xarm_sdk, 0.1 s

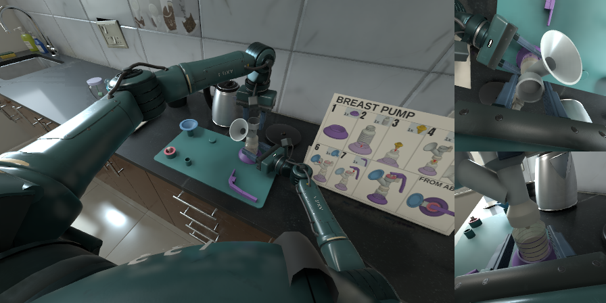R 590 96 54, 48 87 -13, 88 -48 -1, 60. L 590 98 167, 3 -3 -100, 12 99 -3, 43. Base. Head 19 46. Camera 105 26 527, 66 23 -72, 33 -95 0
right.set_servo_cartesian([590.2, 95.7, 54.5, -177.6, -82.6, 58.9])
right.set_gripper_position(461)
left.set_servo_cartesian([589.6, 98.1, 166.6, -178.5, 1.9, 172.9])
left.set_gripper_position(331)
base.move(0.0, 0.0, 0.0)
head.move(19.0, 45.9)

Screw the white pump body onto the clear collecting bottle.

right.set_servo_cartesian([590.2, 95.9, 54.4, -177.7, -82.6, 59.0])
left.set_servo_cartesian([589.5, 98.0, 167.4, -177.9, 1.5, 197.9])
left.set_gripper_position(255)
base.move(-0.1, 0.1, 0.0)
